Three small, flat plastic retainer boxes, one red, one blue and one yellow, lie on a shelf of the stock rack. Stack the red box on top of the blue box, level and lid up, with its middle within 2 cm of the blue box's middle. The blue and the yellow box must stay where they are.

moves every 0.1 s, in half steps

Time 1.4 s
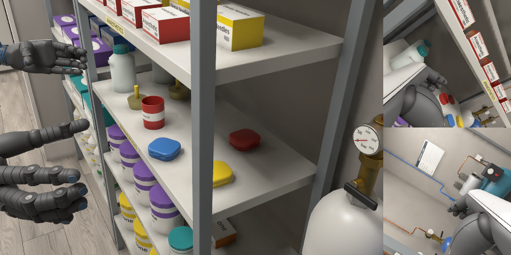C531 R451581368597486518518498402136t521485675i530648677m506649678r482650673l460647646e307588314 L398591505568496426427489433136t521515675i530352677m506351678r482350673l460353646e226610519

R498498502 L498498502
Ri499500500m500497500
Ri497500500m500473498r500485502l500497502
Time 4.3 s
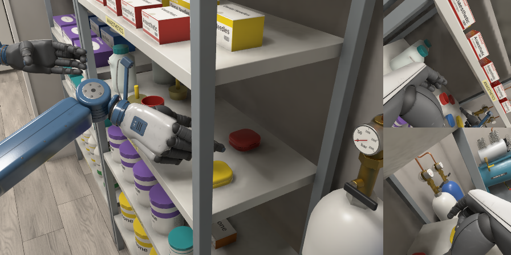C531 R506617438582546535541496409069t521504677i521628679m509562605r486557594l469556585e370613364 L398591505568496426427489433136t521515675i530352677m506351678r482350673l460353646e226610518

R556522568492490529500
R543514558493490525500
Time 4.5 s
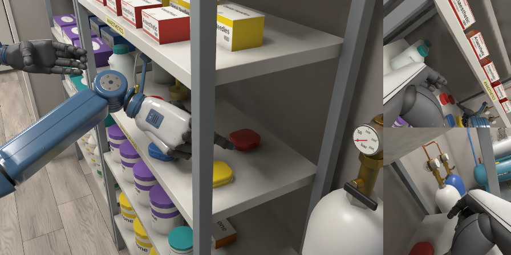C531 R512621445576555536544498410069t521504677i521628679m509562605r486557594l469556585e377612371 L398591505568496426427489433136t521515675i530352677m506351678r482350673l460353646e226610518

R534510544494492521500
R519506528497496514500
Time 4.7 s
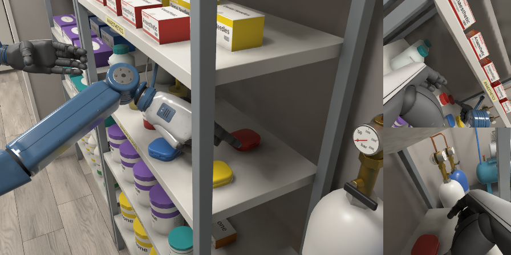C531 R516622450570561536547499412069t521504677i521628679m509562605r486557594l469556585e382611376 L398591505568496426427489433136t521515675i530352677m506351678r482350673l460353646e226610519

R508500512498498508500
hold
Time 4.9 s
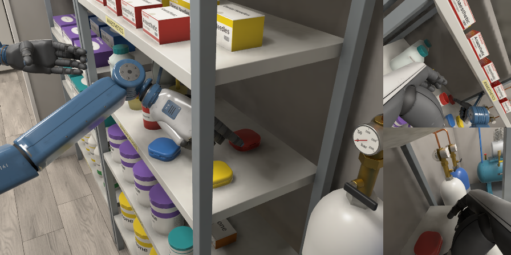C531 R517623452568563536547500412069t521504677i521628679m509562605r486557594l469556585e384610378 L398591505568496426427489433136t521515675i530352677m506351678r482350673l460353646e226610519

R497496495500500500500
R496498497
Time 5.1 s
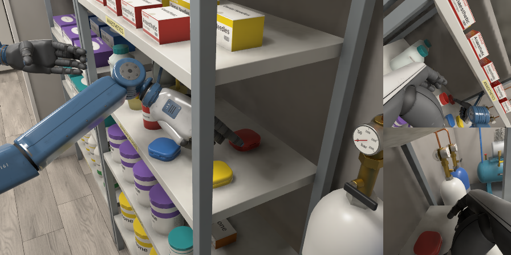C531 R517623451568564536547500412069t521504677i521628679m509562605r486557594l469556585e384610378 L398591505568496426427489433136t521515675i530352677m506351678r482350673l460353646e226610519

hold
hold
hold
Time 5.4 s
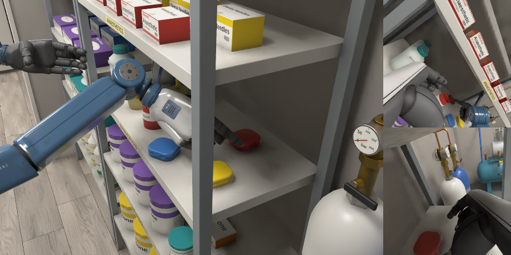C531 R517623451568563536547500412069t521504677i521628679m509562605r486557594l469556585e384610378 L398591505568496426427489433136t521515675i530352677m506351678r482350673l460353646e226610519

hold
R496496499
hold
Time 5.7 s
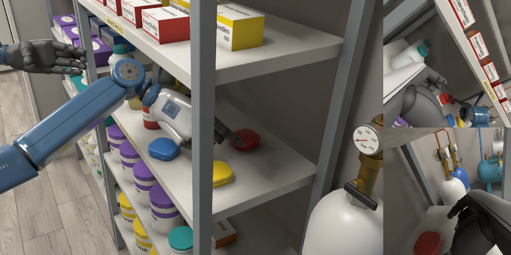C531 R517623451568563536547500412069t521504677i521628679m509562605r486557594l469556585e384610378 L398591505568496426427489433136t521515675i530352677m506351678r482350673l460353646e226610519

hold
hold
R512508511500500502500
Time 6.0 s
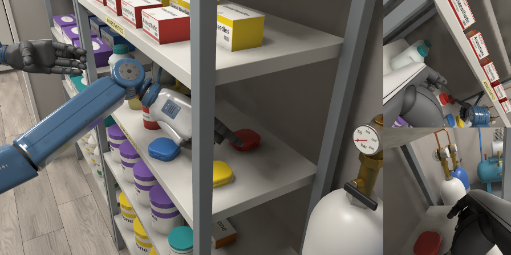C531 R517623451568563536547500412069t521504677i521628679m509562605r486557594l469556585e384610378 L398591505568496426427489433136t521515675i530352677m506351678r482350673l460353646e226610519

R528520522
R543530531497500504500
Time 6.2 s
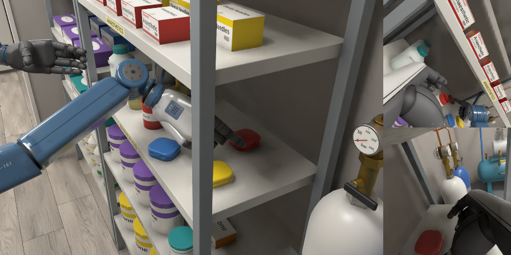C531 R518624453568564536547500412069t521504677i521628679m509562605r486557594l469556585e386610381 L398591505568496426427489433136t521515675i530352677m506351678r482350673l460353646e226610519

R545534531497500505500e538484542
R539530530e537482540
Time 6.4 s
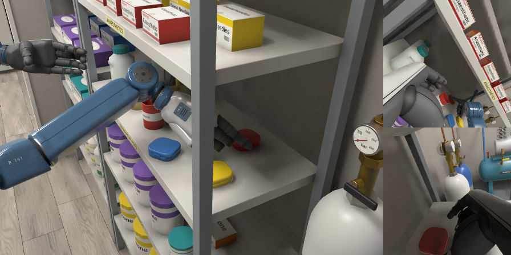C531 R523628456567565536547500412069t521504677i521628679m509562605r486557594l469556585e389608385 L398591505568496426427489433136t521515675i530352677m506351678r482350673l460353646e226610518

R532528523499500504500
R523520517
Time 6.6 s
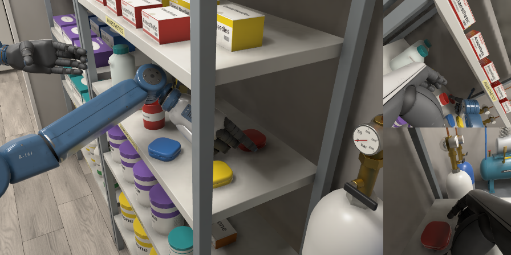C531 R528632459566567535547500412069t521504677i521628679m509562605r486557594l469556585e392607388 L398591505568496426427489433136t521515675i530352677m506351678r482350673l460353646e226610519

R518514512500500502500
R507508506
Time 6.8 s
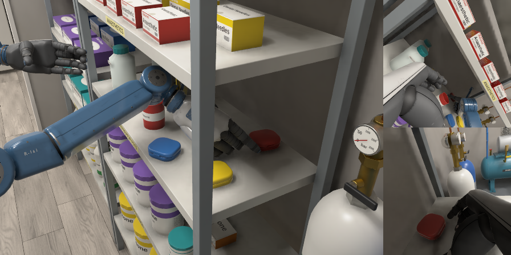C531 R530634460565567535547500412069t521504677i521628679m509562605r486557594l469556585e393606390 L398591505568496426427489433136t521515675i530352677m506351678r482350673l460353646e226610519

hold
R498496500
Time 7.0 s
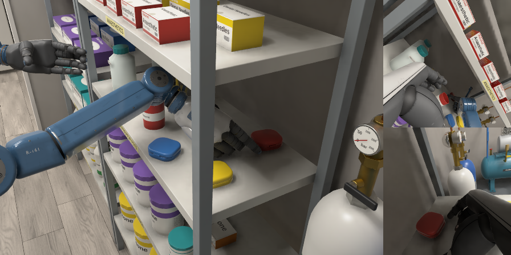C531 R531635461565567535547500412069t521504677i521628679m509562605r486557594l469556585e394606391 L398591505568496426427489433136t521515675i530352677m506351678r482350673l460353646e226610519

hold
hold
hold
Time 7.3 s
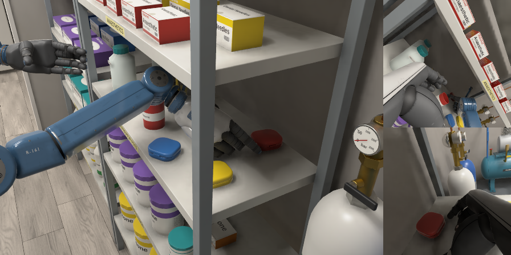C531 R531634461565567535547500412069t521504677i521628679m509562605r486557594l469556585e394606391 L398591505568496426427489433136t521515675i530352677m506351678r482350673l460353646e226610519

R523496497500502500500t500498500i500502499
R546494493500506500500
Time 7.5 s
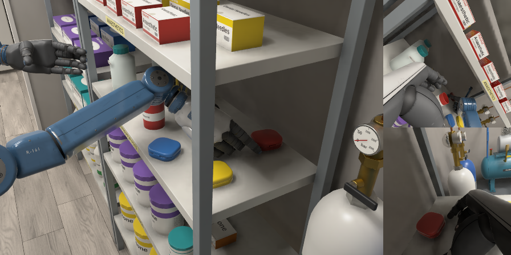C531 R531635461565567535547500412069t521504677i521628679m509562605r486557594l469556585e395605391 L398591505568496426427489433136t521515675i530352677m506351678r482350673l460353646e226610519

R560492496500508500500
R555498501500506500500e535476548
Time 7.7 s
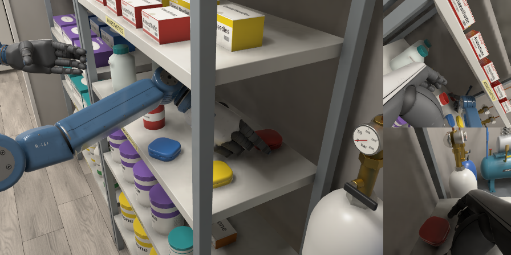C531 R538634460566567533544500410072t521503677i521630678m509562605r486557594l469556585e399603395 L398591505568496426427489433136t521515675i530352677m506351678r482350673l460353646e226610519

R544500505500506500500e527480546
R529502508
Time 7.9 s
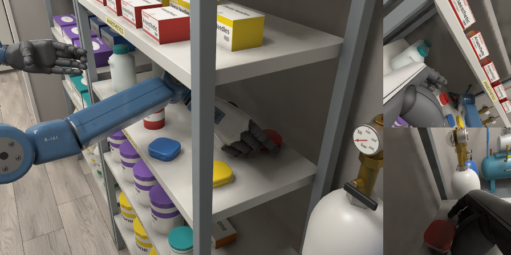C531 R544635460567567532543501410072t521503677i521630678m509562605r486557594l469556585e401601399 L398591505568496426427489433136t521515675i530352677m506351678r482350673l460353646e226610519

R513498505498504498500
hold
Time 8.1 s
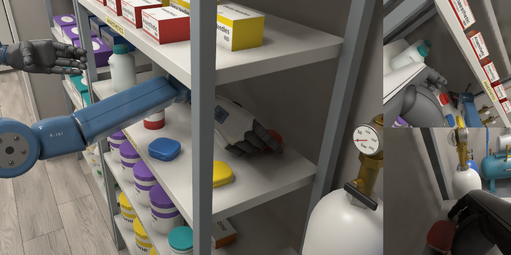C531 R546635461567567531542500409072t521503677i521630678m509562605r486557594l469556585e403600401 L398591505568496426427489433136t521515675i530352677m506351678r482350673l460353646e226610519

R498498500
R498498500
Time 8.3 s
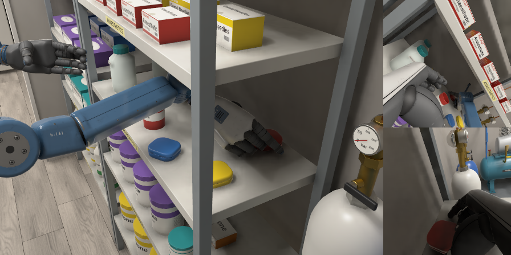C531 R546635461568567530541499409072t521503677i521630678m509562605r486557594l469556585e403600402 L398591505568496426427489433136t521515675i530352677m506351678r482350673l460353646e226610519

hold
Rt500503500i500495500
Rt500505500i500493500
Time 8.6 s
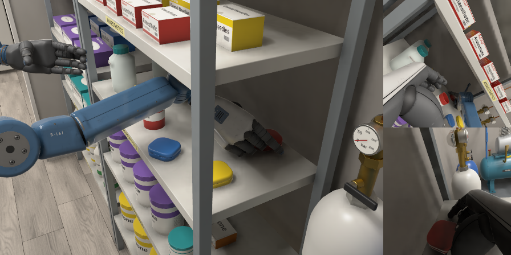C531 R546635461568567530541499409071t521503677i521629678m509562605r486557594l469556585e403600402 L398591505568496426427489433136t521515675i530352677m506351678r482350673l460353646e226610519

Ri500493500
Rt500505500i500493500
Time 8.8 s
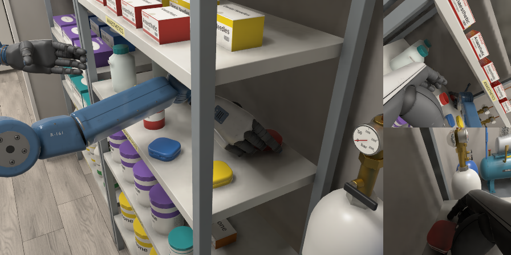C531 R546635461568567530541499409066t521506677i521625678m509562605r486557594l469556585e403600402 L398591505568496426427489433136t521515675i530352677m506351678r482350673l460353646e226610519

Rt500504500i500494500
Rt500504500i500494500
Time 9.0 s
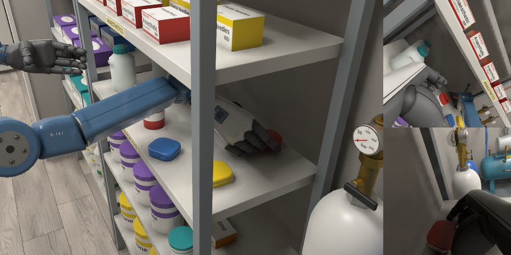C531 R546635461568567530541499409060t521509677i521619678m509562605r486557594l469556585e403600402 L398591505568496426427489433136t521515675i530352677m506351678r482350673l460353646e226610519

Rt500504500i500494500
Rt500504500i500494500
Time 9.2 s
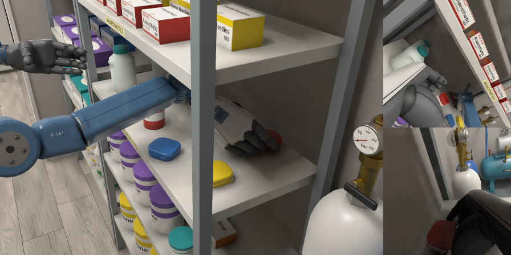C531 R546635461568567530541499409057t521511677i521617678m509562605r486557594l469556585e403600402 L398591505568496426427489433136t521515675i530352677m506351678r482350673l460353646e226610519

Rt500505500i500495500
Rt500505500i500495500
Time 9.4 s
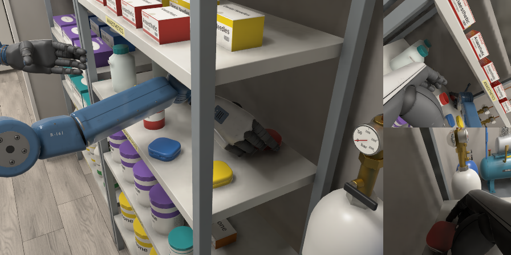C531 R546635461568567530541499409051t521514677i521612678m509562605r486557594l469556585e403600402 L398591505568496426427489433136t521515675i530352677m506351678r482350673l460353646e226610519

Rt500505500i500495500
Rt500501500i500499500
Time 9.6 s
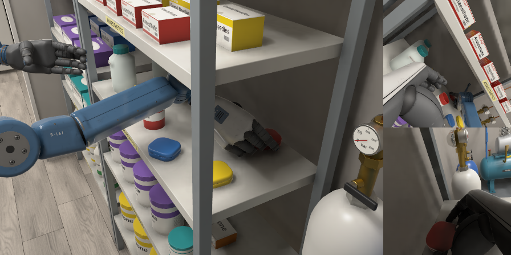C531 R546635461568567530541499409049t521516677i521611678m509562605r486557594l469556585e403600402 L398591505568496426427489433136t521515675i530352677m506351678r482350673l460353646e226610519

Rt500504500i500496500m500500499r500500499l501500499
Rt501508500i501493500m500500495r500500496l501500496
Rt501510499i501491499
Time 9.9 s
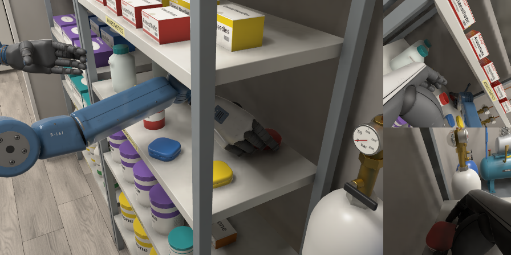C531 R546635461568567530541499409048t521517677i521610678m509562602r486557591l470556582e403600402 L398591505568496426427489433136t521515675i530352677m506351678r482350673l460353646e226610519

Ri501491499m500500495r500500496l501501496
Rt500511499i501489499m500500496r500500496l501501496
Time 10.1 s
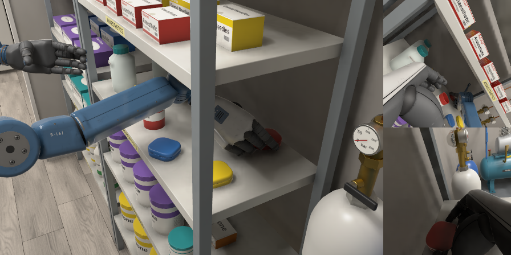C531 R546635461568567530541499409047t522517676i521610678m509562600r486557590l470556581e403600402 L398591505568496426427489433136t521515675i530352677m506351678r482350673l460353646e226610519

Rm500500496r500501496
Rm500500496r500501496l500501497
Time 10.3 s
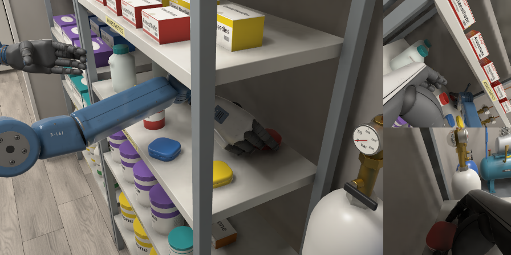C531 R546635461568567530541499409047t521517676i522610678m509562597r486557586l470557578e403600402 L398591505568496426427489433136t521515675i530352677m506351678r482350673l460353646e226610519

Rm501500496r500501496l500501497
Rm501500496r500501496l500501497
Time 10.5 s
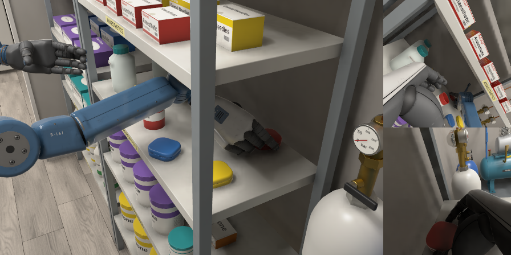C531 R546635461568567530541499409047t521517676i522610678m509562594r486558584l469558576e403600402 L398591505568496426427489433136t521515675i530352677m506351678r482350673l460353646e226610519

R496494499m500500496r500501496l500501497
R484482497
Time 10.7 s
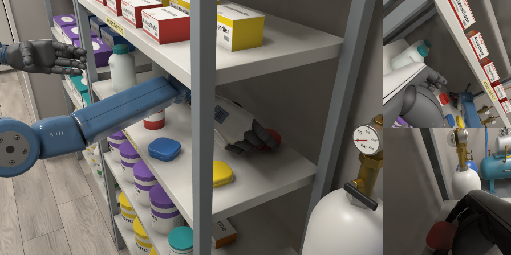C531 R546634461568567530541499409047t521517676i522610678m509562591r486558581l469558574e403600402 L398591505568496426427489433136t521515675i530352677m506351678r482350673l460353646e226610519

R469468494m500501497r499502498l500501498
R443464489
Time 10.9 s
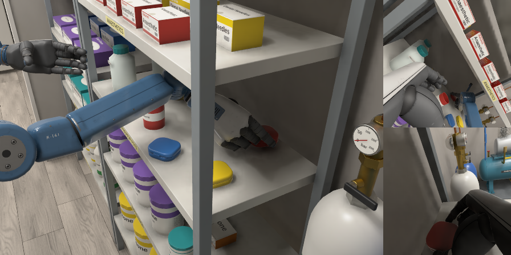C531 R542631460568567530541500409047t521517676i522610678m509563590r486559580l469559573e401601400 L398591505568496426427489433136t521515675i530352677m506351678r482350673l460353646e226610519

R420470484
R402478482t502511500m500501500r500502499e443536458
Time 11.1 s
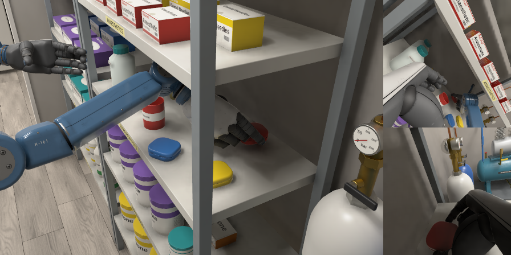C531 R533628459568567531541500409047t521517676i522610678m509563589r486560580l469559573e396604397 L398591505568496426426489433136t521515675i530352677m506351678r482350673l460353646e226610519

R396482481e440534455
R392486480e438532455
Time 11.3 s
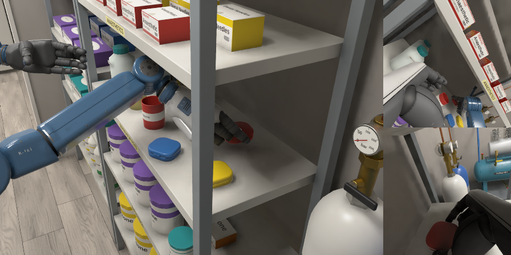C531 R525627457568567530541500409048t522518677i522610678m509564589r486561579l469559572e390608392 L398591505568496426426489433136t521515675i530352677m506351678r482350673l460353646e226610519

R392490478
R394490479
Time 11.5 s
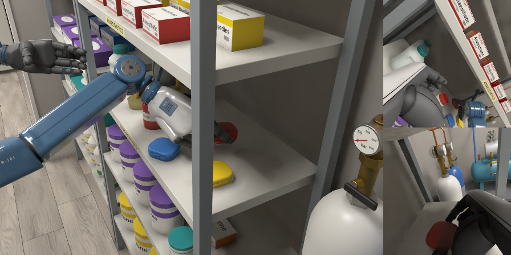C531 R512625454568567531541500409048t522518677i522610678m509564589r486561579l469559572e383611387 L398591505568496426426489433136t521515675i530352677m506351678r482350673l460353646e226610519

R398492481
R407492483
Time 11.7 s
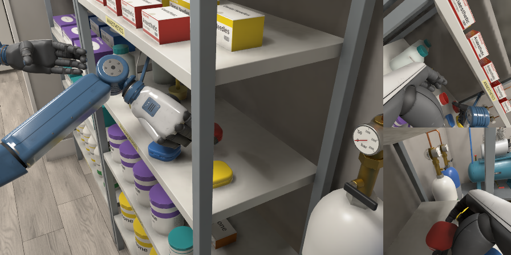C531 R502624453568567531541500409048t522518677i522610678m509564589r486561579l469559572e376614383 L398591505568496426426489433136t521515675i530352677m506351678r482350673l460353646e226610519

R419494486e453514470
R437496487
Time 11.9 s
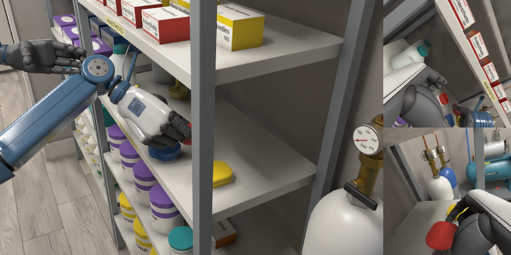C531 R494624451568567531541500409048t522518677i522610678m509564589r486561579l469559572e370616380 L398591505568496426426489433136t521515675i530352677m506351678r482350673l460353646e226610519

R451500490
R473500494
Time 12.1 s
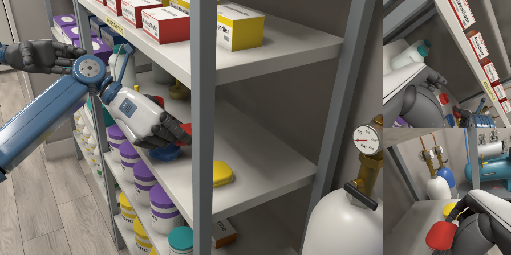C531 R491624450568567531541500409048t522518677i522610678m509564589r486561579l469559572e367617378 L398591505568496426426489433136t521515675i530352677m506351678r482350673l460353646e226610519

hold
hold
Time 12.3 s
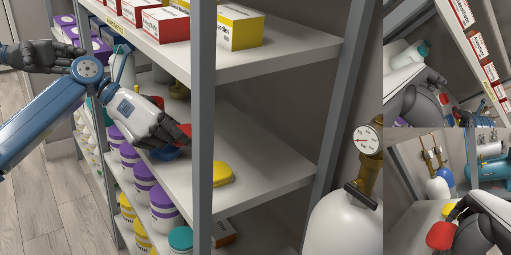C531 R490624450568567531541500409048t522518677i522610678m509564589r486561579l469559572e366617378 L398591505568496426427489433136t521515675i530352677m506351678r482350673l460353646e226610519

R498498500
hold
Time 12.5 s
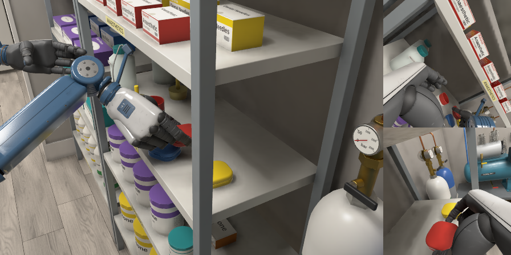C531 R490624450568567531541500409048t522518677i522610678m509564589r486561579l469559572e366617378 L398591505568496426427489433136t521515675i530352677m506351678r482350673l460353646e226610519

R486496497
R470498498
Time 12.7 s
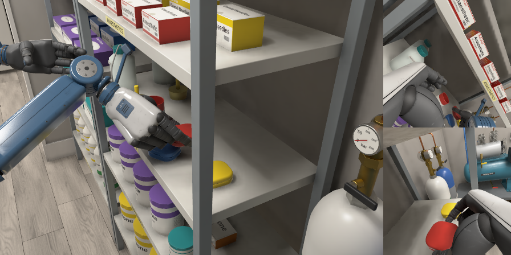C531 R489624450568567531541500409048t522518677i522610678m509564589r486561579l469559572e366617377 L398591505568496426427489433136t521515675i530352677m506351678r482350673l460353646e226610519

R454500497
R445504497502500500500
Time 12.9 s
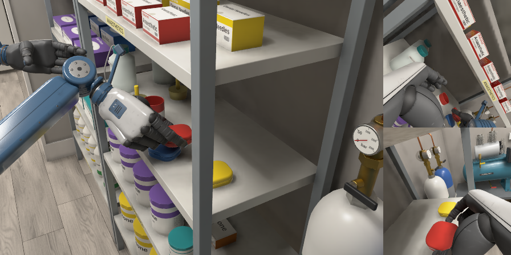C531 R484624450568567531541500409048t522518677i522610678m509564589r486561579l469559572e363618376 L398591505568496426427489433136t521515675i530352677m506351678r482350673l460353646e226610519

R450506496
R460512498
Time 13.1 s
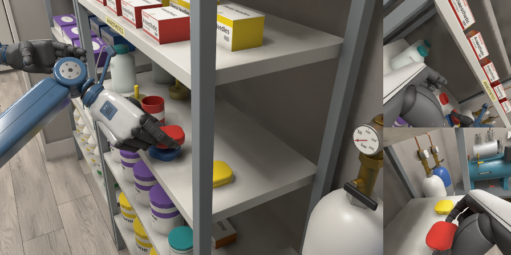C531 R480625450567567531541501409048t522518677i522610678m509564589r486561579l469559572e359618375 L398591505568496426426489433136t521515675i530352677m506351678r482350673l460353646e226610519

R474514499
R484518501
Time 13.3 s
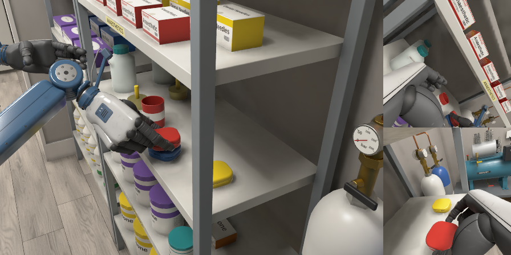C531 R477626449568567531541501409048t522518677i522610678m509564589r486561579l469559572e356619374 L398591505568496426427489433136t521515675i530352677m506351678r482350673l460353646e226610519

R492512498
R496506499e505498497
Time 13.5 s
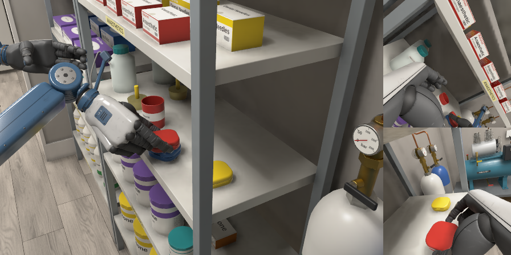C531 R476628450568567531541501409048t522518677i522610678m509564589r486561579l469559572e355619374 L398591505568496426427489433136t521515675i530352677m506351678r482350673l460353646e226610519

hold
hold
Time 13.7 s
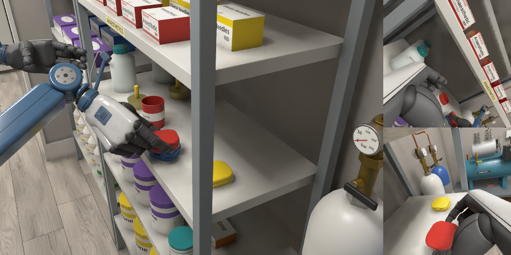C531 R476628450568567531541501409048t522517677i522610678m509564589r486561579l469559572e356618373 L398591505568496426427489433136t521515675i530352677m506351678r482350673l460353646e226610519

Rt500508499i501492499
Rt500503500i500497500
Rt500499500i500501500
hold
Rt500499500i500501500
Ri500501500
Rt500497500i500503500
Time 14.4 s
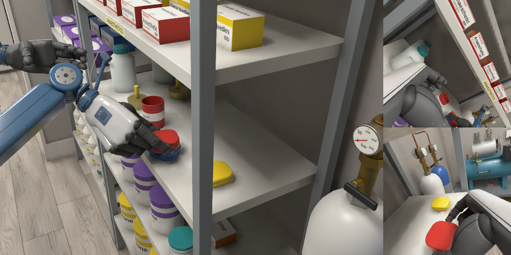C531 R476628450567567531541501409051t522515677i522612678m509564589r486561579l469559572e356619373 L398591505568496426427489433136t521515675i530352677m506351678r482350673l460353646e226610519

Rt500495500i500507500m500499505r500498503l501498503
Rt500497500m500499508r500499505l500499505
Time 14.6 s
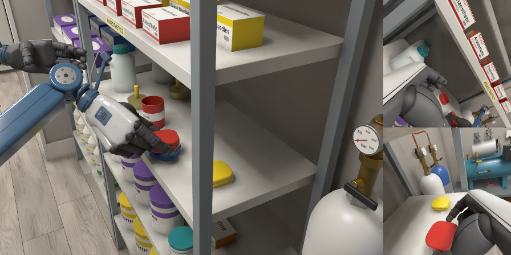C531 R476628450567567531541501409055t522513677i522615678m509563591r486560580l469559573e356619373 L398591505568496426427489433136t521515675i530352677m506351678r482350673l460353646e226610519

Rt499500500m500500508r500495507l501496505
R496496497t499500500i499503500m500500508r500498508l501498506
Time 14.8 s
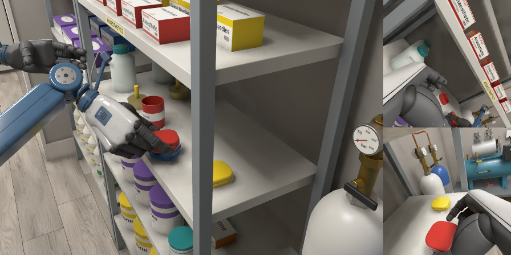C531 R476628450567567531541501409057t522512677i522618678m509563597r486558585l469557577e356619373 L398591505568496426427489433136t521515675i530352677m506351678r482350673l460353646e226610519

R485494493t500496500i500506500m500499507r500500505l500500505
R468490485500500498500t500493500i500509500m499499506r500501505l501500505
